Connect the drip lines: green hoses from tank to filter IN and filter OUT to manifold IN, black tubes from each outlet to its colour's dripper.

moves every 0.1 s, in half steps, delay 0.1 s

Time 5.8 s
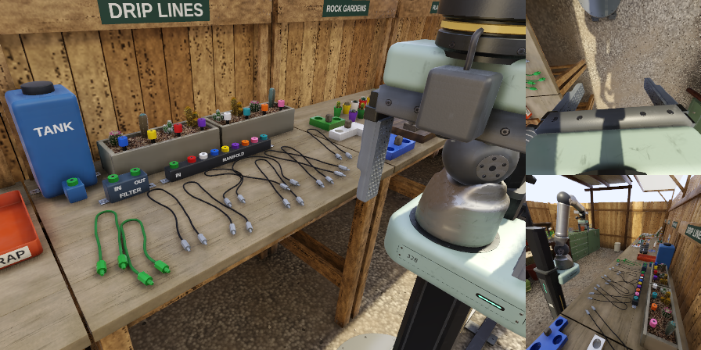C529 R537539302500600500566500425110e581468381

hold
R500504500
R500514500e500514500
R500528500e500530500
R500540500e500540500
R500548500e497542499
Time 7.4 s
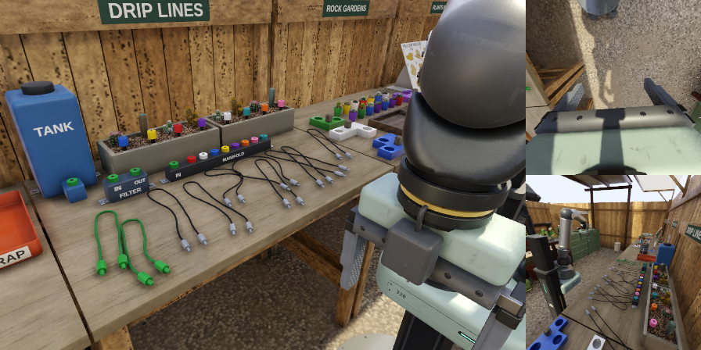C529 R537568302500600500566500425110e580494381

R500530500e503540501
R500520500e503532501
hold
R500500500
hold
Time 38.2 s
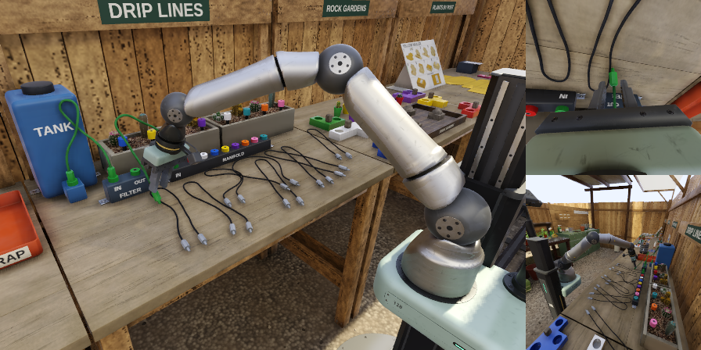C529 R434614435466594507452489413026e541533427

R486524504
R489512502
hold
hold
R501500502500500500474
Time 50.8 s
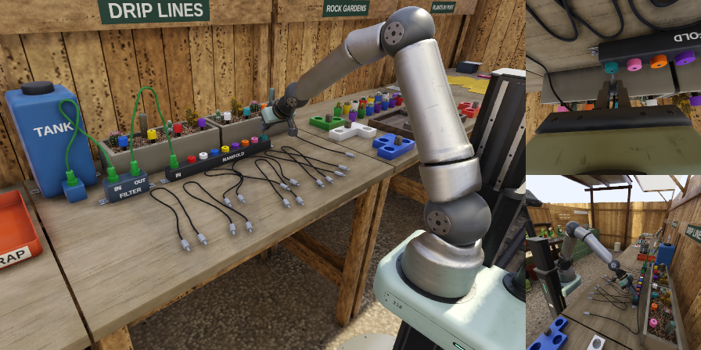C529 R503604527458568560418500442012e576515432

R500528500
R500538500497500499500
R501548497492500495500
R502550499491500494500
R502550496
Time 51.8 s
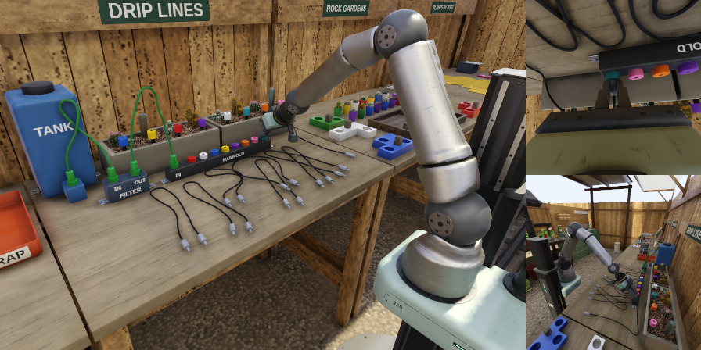C529 R504608528457567560419500442012e573516432

R500494500
hold
hold
R500494500500500500514
hold
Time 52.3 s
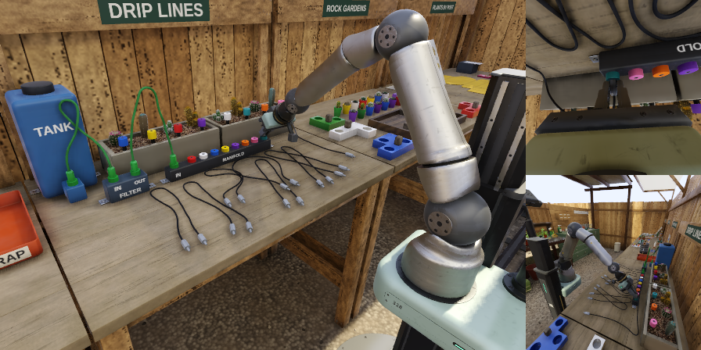C529 R504608528457568560419500442013e573516433

hold
hold
R506494491
R517480478
R530468465498502497503
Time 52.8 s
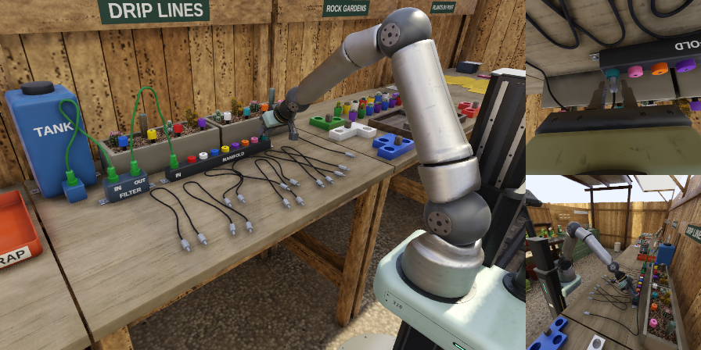C529 R505606526457568560418500442026e574516432

R542466454494504487500
R559476462488504474500
R574494479481504462500e546490502
R582510495473502458500
R584514498468498457500
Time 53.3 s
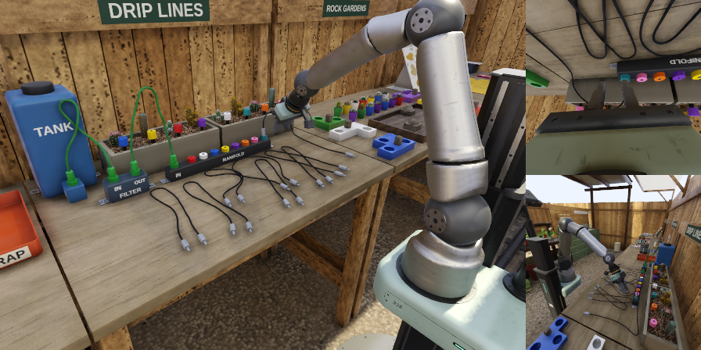C529 R520600518476581553418512444029e584509425

R585516500461492461500
R587516502455488467500
R585518503450488470500
R584516501448490474500
R584516501448490474500
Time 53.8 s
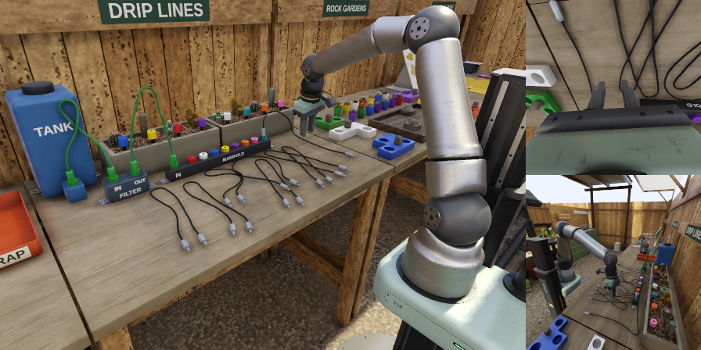C529 R543604518503599515428513431029e590515437

R587516502451492472500e504558573
R584518501455492470500
R587516502461492468500
R577514501473494472500
R565512501483496480500
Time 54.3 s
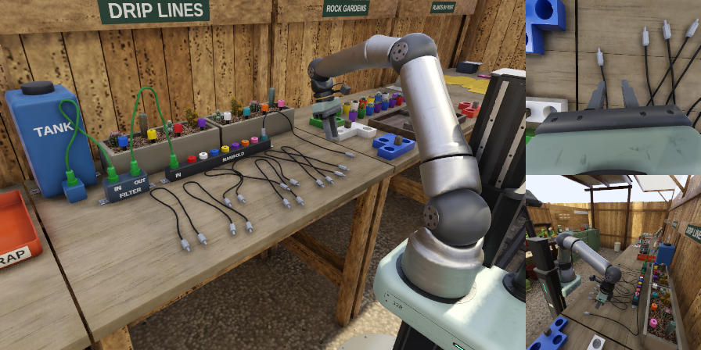C529 R566608518529593476436500423029e591529455

R546506502490496488500
R520504502
hold
hold
R511514491496500493500
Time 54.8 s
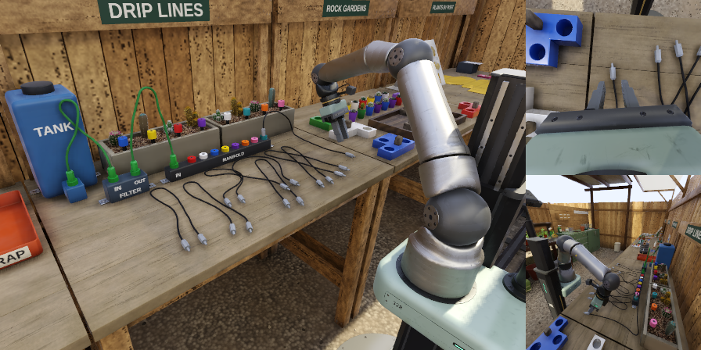C529 R574610519536588471437500422029e591532458

R523528483490502488500
R526538481486502483500
R524542482485500481500
R516540488490500488500
R507534493495500496500e502516515
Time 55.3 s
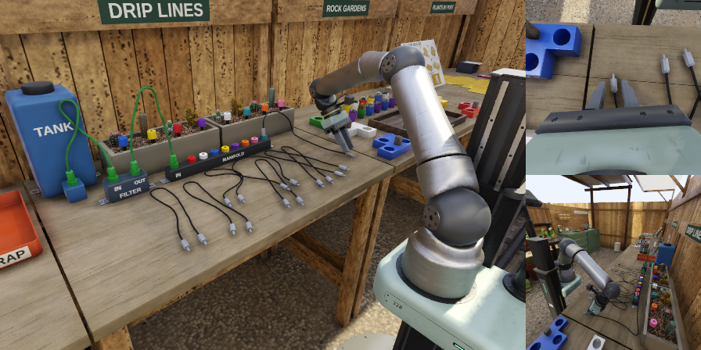C529 R580618514547579462437500423029e589536461

R503520498
hold
hold
R498500501500500500471
hold
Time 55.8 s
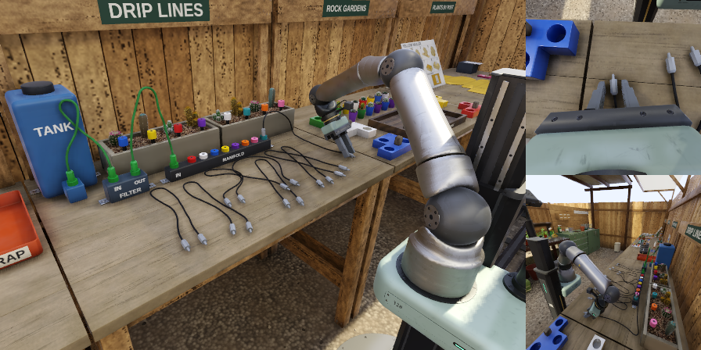C529 R581622514548578461437500423029e589539463

hold
hold
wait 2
R493476500501500502500
R481452500505500504500
R450434503513502513500
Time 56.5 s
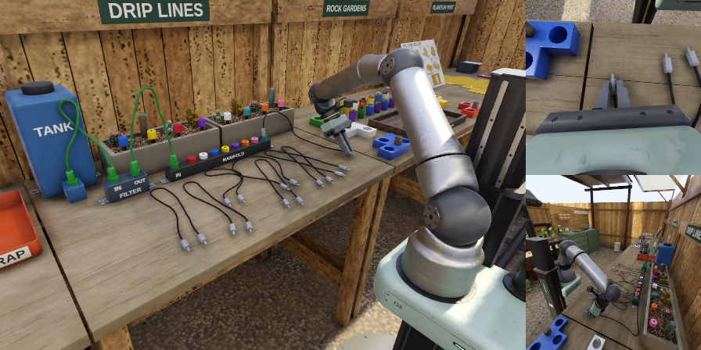C529 R579618514547579461437500423012e589538462

R419430507521504522500
R399432510531504530500
R390436510537506536500e505452452
R388438510540508541500
R390440510541508542500
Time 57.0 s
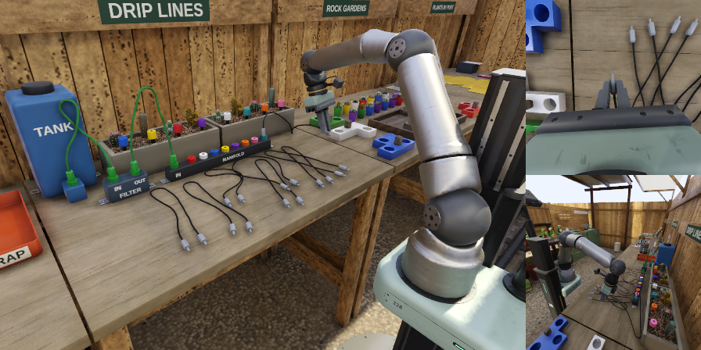C529 R555600516523596483433504426012e587527452

R389438512543506541500
R387438513542506540500
R386438511541506542500
R388440514541506542500
R390446525543506541500e498482468
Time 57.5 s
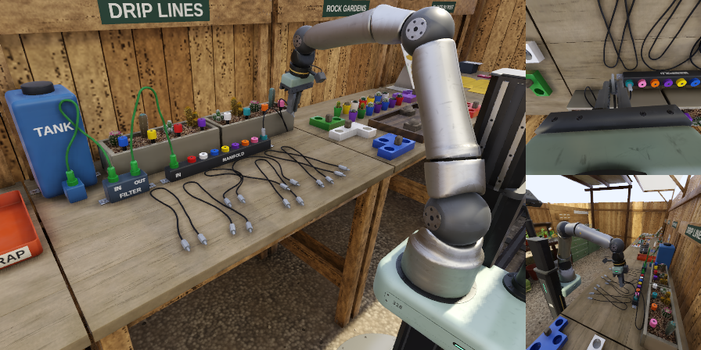C529 R524583519485596522427504432012e588515437

R388460540543506541500e491494487
R399482564540506541500
R409502584538506537500
R423522592530506528500
R436532581520504520500
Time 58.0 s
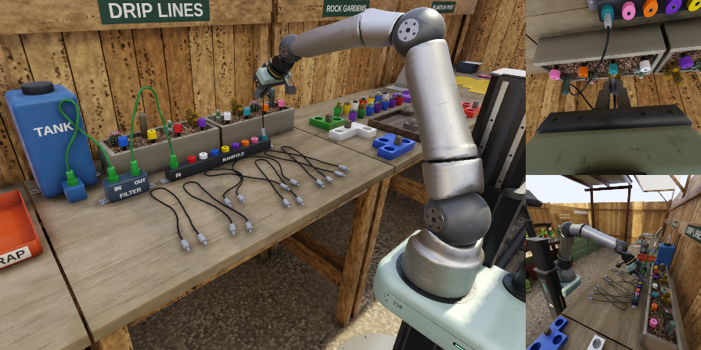C529 R496577535457572555422501437012e583516436

R455532560512502511500
R476526537
R490514518
hold
hold
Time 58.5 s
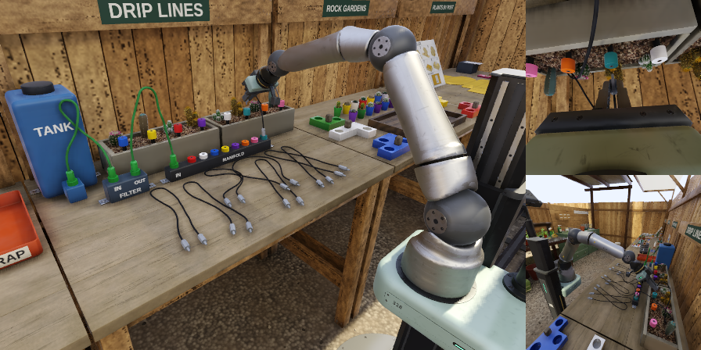C529 R487582546453564560421500438012e574525445

hold
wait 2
R500510500502500503500
R500520500506500506500
R500520500
R502518499
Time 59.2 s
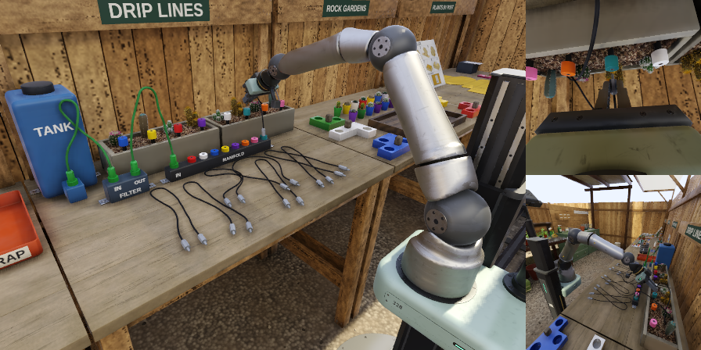C529 R488585546451562562421499438012e574524445

R502528499497500499500
R500540500496500498500
R502548499494500494500
R502554499490500492500
R502548499
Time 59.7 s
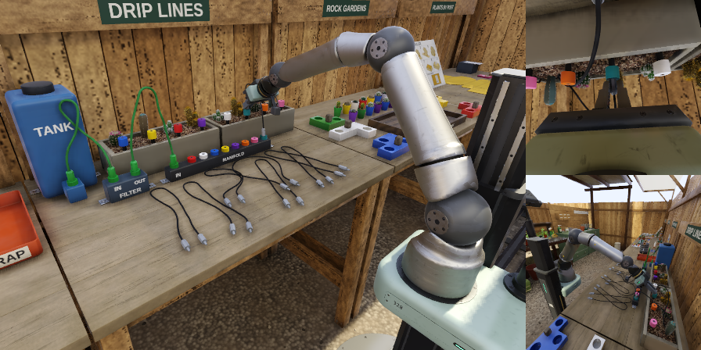C529 R488589546451561562421499438012e573525445

hold
hold
R502522499494500494500
R500500500496500498500
R500496500497500499500
hold
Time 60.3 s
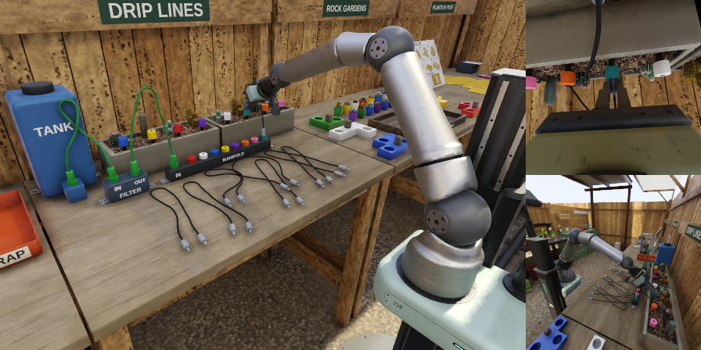C529 R488589546451561562421499438012e573525445

hold
R500496500500500500514
hold
hold
hold
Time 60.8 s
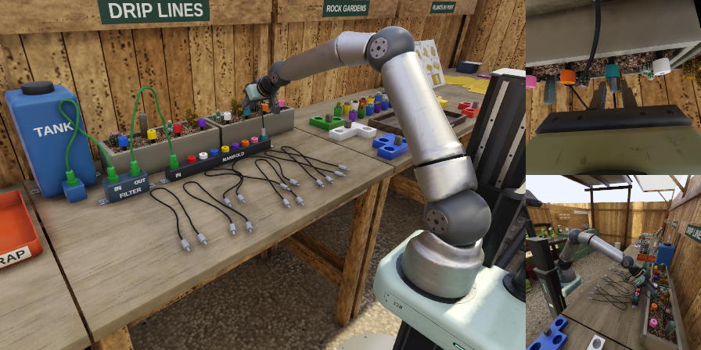C529 R488588546451562562421499438026e573525445

R503500498
R512488485
R524476471
R540470448497500495503
R556472431491498487500e549452450
